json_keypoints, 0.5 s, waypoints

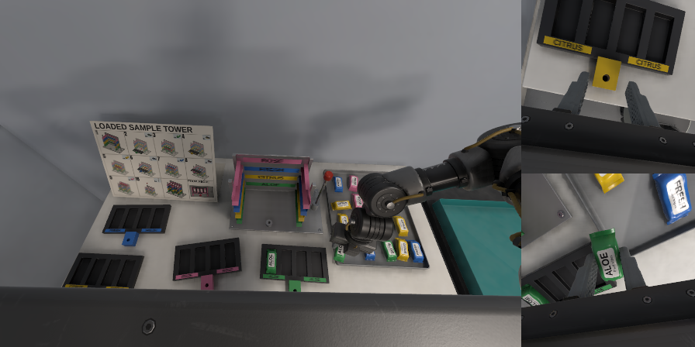R 316 -250 79, 3 1 -100, -30 -95 -2, 31. L 144 511 54, 50 -1 -86, -2 -100 0, 50. Base. Head 1 56. Camera 121 0 771, 56 1 -83, 2 -100 0
{"right": {"points": [312.5, -251.5, 199.1, 323.3, -226.0, 79.6, 307.9, -274.8, 78.7]}, "left": {"points": [83.3, 512.5, 157.3, 142.8, 476.0, 53.5, 144.3, 546.3, 53.5]}, "base": [0.0, 0.0, 0.000], "head": [0.017, 0.976]}

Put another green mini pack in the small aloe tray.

{"right": {"points": [268.7, -121.2, 192.9, 275.4, -97.8, 73.2, 274.3, -143.9, 73.0]}, "left": {"points": [83.2, 514.0, 156.3, 142.8, 477.4, 52.7, 144.7, 547.6, 52.8]}, "base": [-0.2, 0.0, -0.001]}
